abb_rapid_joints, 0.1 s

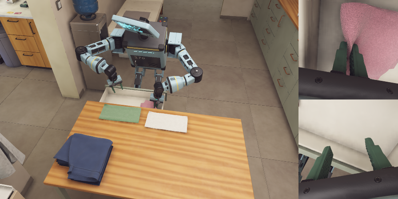R joints 124 50 -98 120 -85 75 -144, 430 -172 824, -8 18 -98, 53 -83 -19, 59. L joints 107 40 -95 108 -104 75 -111, 471 153 721, 0 -9 -100, 0 -100 9, 7. Torso joints 331. Base. Camera 1740 327 2033, -71 -13 -69, -17 98 0
T_ROB_R: MoveAbsJ [123.7,49.6,-98.3,119.7,-84.6,75.3,-143.7], vmax, fine, tool0;
T_ROB_R: g_MoveTo 58.8;
T_ROB_L: MoveAbsJ [107.1,40.5,-94.9,108.4,-103.9,74.7,-110.5], vmax, fine, tool0;
T_ROB_L: g_MoveTo 7.3;
Set_torso [331.2];
Set_base [0.0,0.0,0.0];

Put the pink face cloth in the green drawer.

T_ROB_R: MoveAbsJ [123.7,49.6,-98.3,119.7,-84.6,75.3,-143.6], vmax, fine, tool0;
T_ROB_L: MoveAbsJ [107.2,40.4,-95.0,108.6,-104.3,74.9,-110.2], vmax, fine, tool0;
T_ROB_L: g_MoveTo 4.8;
Set_base [0.1,0.2,0.0];
